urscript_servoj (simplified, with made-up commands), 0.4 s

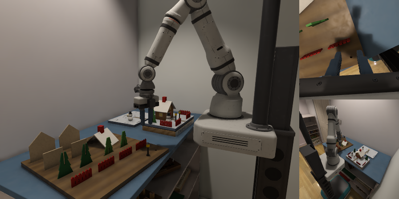R joints -35 22 131 -1 27 61, 375 222 133, 1 0 -100, -42 -91 0, 32. Torso joints 601. Base. Camera -17 958 387, 45 -88 -17, -89 -45 0
servoj([-0.6185, 0.3790, 2.2920, -0.0140, 0.4656, 1.0601])
rq_move(180)
set_torso([0.601])
set_base([0.000, 0.000, 0.0000])

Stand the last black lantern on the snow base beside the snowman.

servoj([-0.8447, 0.4608, 2.2448, 0.0058, 0.4327, 1.2474])
set_base([0.000, 0.000, -0.0001])
